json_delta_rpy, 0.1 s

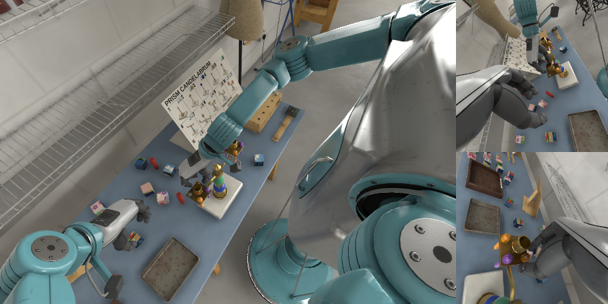R 409 135 237, -1 -1 -100, 66 75 -1, 16, tips 15 24 125, 15 69 126, 7 42 68. L 401 340 363, 0 0 -100, -33 94 0, 40, tips 15 -19 124, 24 -74 126, 6 -74 125. Base. Camera 145 347 875, 31 -46 -83, -85 -52 -3

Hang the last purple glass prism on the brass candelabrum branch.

{"right": {"middle": {"middle_x": 0.0, "middle_y": -0.1, "middle_z": 1.8}}, "left": {"grip": 0.42}}
